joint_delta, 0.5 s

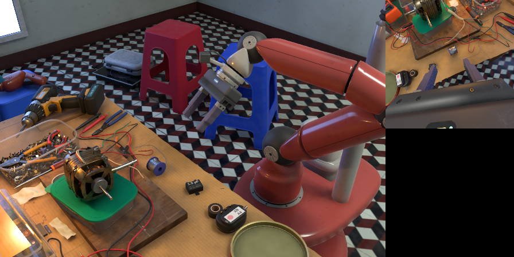R joints 87 -53 20 135 55 72 116, 321 -85 138, 69 -18 -70, -25 -97 1, 64. Torso joints 131. Camera 846 532 673, -53 -63 -57, -76 65 -2

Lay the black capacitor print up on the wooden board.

R486407644534554493607495 T499
